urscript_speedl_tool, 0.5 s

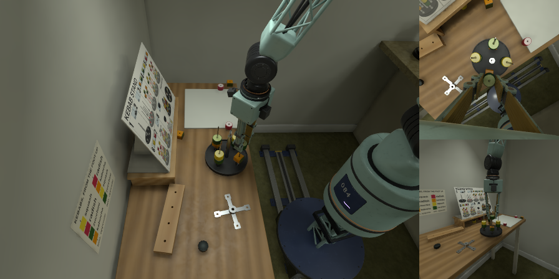R 159 710 585, 0 100 0, 64 0 76, 35. Base. Camera 874, 4 77 64, 100 -5 0

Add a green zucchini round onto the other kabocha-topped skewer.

speedl(in_tool([0.000, 0.000, 0.110, 0.00, 0.00, 0.00]), a=5)
rq_move(254)
set_base([0.000, 0.000, 0.000])
